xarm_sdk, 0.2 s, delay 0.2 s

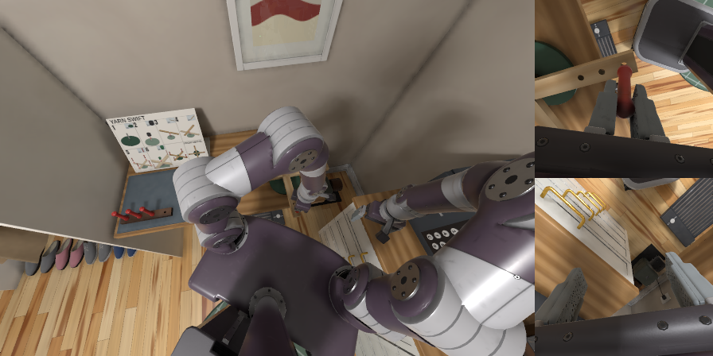R 325 -229 244, -1 1 -100, 0 100 1, 94. L 312 17 173, 0 6 -100, -99 -13 -1, 21. Base. Camera 35 27 879, 43 20 -88, 42 -91 -1
right.set_servo_cartesian([325.4, -229.4, 244.3, 179.2, -0.5, -179.9])
right.set_gripper_position(850)
left.set_servo_cartesian([311.6, 17.0, 173.3, -179.4, 3.5, -82.3])
left.set_gripper_position(187)
base.move(0.0, 0.0, 0.0)

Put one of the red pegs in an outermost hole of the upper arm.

right.set_servo_cartesian([325.4, -229.5, 244.2, 179.3, -0.5, -179.9])
left.set_servo_cartesian([312.0, 19.4, 161.6, -179.4, 3.6, -82.2])
left.set_gripper_position(1)
